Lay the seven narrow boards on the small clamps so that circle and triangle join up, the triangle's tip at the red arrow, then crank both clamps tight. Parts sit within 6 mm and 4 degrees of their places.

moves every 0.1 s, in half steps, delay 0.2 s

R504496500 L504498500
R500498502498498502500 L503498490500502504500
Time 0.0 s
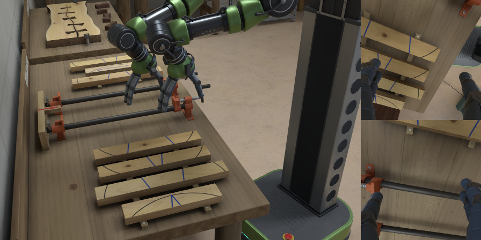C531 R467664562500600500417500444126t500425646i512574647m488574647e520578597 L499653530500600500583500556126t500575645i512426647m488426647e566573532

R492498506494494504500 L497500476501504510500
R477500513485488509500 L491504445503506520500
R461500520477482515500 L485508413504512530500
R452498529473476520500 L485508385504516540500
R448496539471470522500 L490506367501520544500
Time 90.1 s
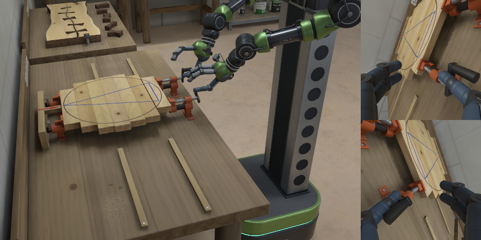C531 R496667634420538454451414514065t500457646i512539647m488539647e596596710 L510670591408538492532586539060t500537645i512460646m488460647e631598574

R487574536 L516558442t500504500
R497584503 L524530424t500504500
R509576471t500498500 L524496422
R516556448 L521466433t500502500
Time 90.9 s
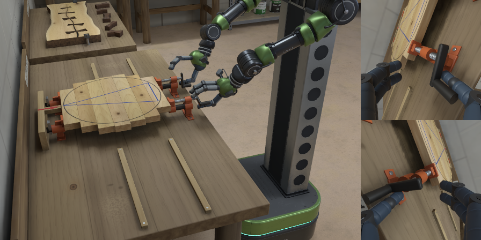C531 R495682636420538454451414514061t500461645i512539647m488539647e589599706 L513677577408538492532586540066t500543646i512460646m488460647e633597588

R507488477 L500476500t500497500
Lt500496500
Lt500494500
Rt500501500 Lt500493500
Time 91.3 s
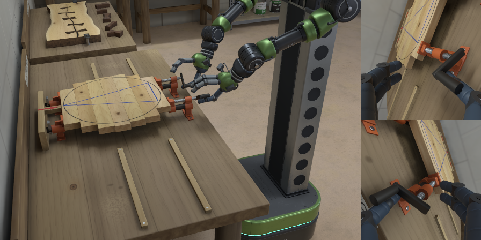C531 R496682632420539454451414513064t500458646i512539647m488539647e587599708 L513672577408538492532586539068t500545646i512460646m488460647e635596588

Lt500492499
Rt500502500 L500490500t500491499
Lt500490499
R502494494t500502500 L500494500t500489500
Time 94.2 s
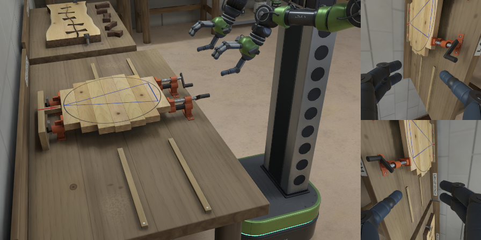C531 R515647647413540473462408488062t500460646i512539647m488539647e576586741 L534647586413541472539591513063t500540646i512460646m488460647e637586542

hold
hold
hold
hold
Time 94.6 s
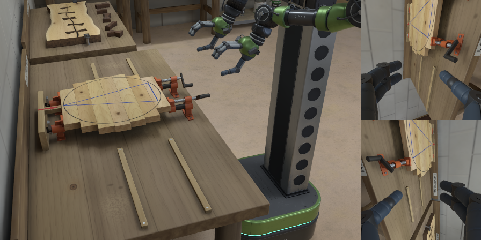C531 R515647647413540473462408488062t500460646i512539647m488539647e576586741 L534647586413541472539591513063t500540646i512460646m488460647e637586542

hold
hold
hold
hold
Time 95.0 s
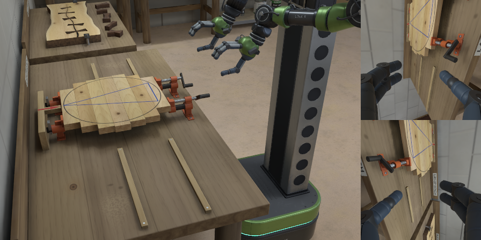C531 R515647647413540473462408488062t500460646i512539647m488539647e576586741 L534647586413541472539591513063t500540646i512460646m488460647e637586542

done
